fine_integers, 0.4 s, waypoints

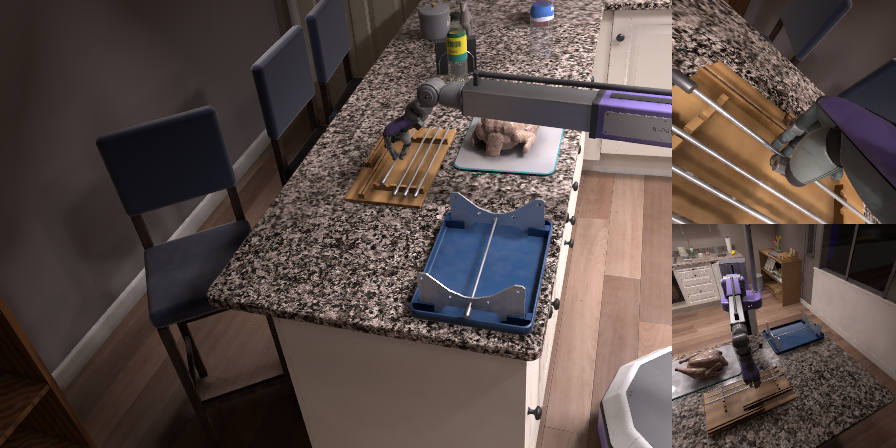R 934 148 67, 1 0 -100, 96 28 0, 2, tips 15 39 122, 24 56 121, 6 56 123, -8 29 69, -17 30 61. Base. Camera -77 1456 1072, 57 -57 -59, -77 -62 -16
93412,14780,6712,18776,25114,11,217,1525,3900,12220,2370,5636,12147,618,5598,12291,-823,2911,6874,-1702,3048,6086,0,0,0

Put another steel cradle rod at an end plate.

92135,16125,14278,18750,25062,149,21,1599,4593,11909,2310,5328,12056,645,5268,12097,-869,2919,6737,-1612,3059,6130,-7,3,1
